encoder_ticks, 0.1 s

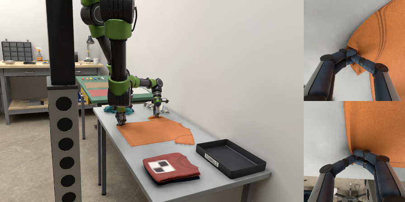R joints -67 9 75 26 -52 137, 238 251 816, 0 0 -100, 17 -99 0, 0, tips 0 -4 138, 12 8 142, -12 7 142. L joints 19 20 60 33 -103 57, 533 315 816, 1 0 -100, -26 -96 0, 0, tips 0 1 137, 12 -5 141, -12 -6 141. Torso joints 733. Base. Camera -172 -1111 1372, 41 87 -27, 91 -41 5
1283,2154,2901,2343,1457,3608,0,0,-4,138,12,8,142,-12,7,142,2265,2276,2735,2424,877,2692,0,0,1,137,12,-5,141,-12,-6,141,733,0,0,2048

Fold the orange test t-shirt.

1286,2148,2909,2345,1455,3605,0,0,8,133,12,-4,138,-12,-3,137,2260,2272,2741,2426,879,2697,0,0,-3,137,12,0,140,-12,1,141,733,0,0,2048
